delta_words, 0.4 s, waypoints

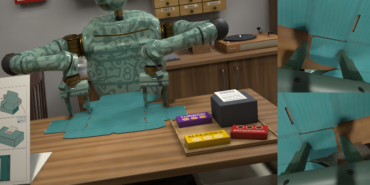R -296 445 1379, 6 100 0, -100 6 2, 62. L 8 445 1374, -7 100 0, -100 -7 2, 62. Base. Camera 1300, -4 28 96, 99 13 0

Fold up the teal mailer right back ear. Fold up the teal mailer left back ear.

R right 9 up 13 near 1 tipright 1 close 2 L left 10 up 12 tipleft 1 close 2 B499500501
